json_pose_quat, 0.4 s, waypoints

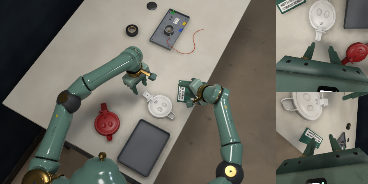R 754 -87 78, 24 66 -71, 23 68 70, 46. L 679 92 91, -5 -18 -98, -94 33 -1, 46. Camera 142 -178 1331, 37 20 -91, 41 -91 -3
{"right": {"position": [0.754, -0.087, 0.078], "rotation": [0.068, 0.151, 0.913, 0.372], "gripper": 0.046}, "left": {"position": [0.679, 0.092, 0.091], "rotation": [0.073, 0.576, -0.812, 0.057], "gripper": 0.046}}

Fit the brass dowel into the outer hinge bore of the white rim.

{"done": true}
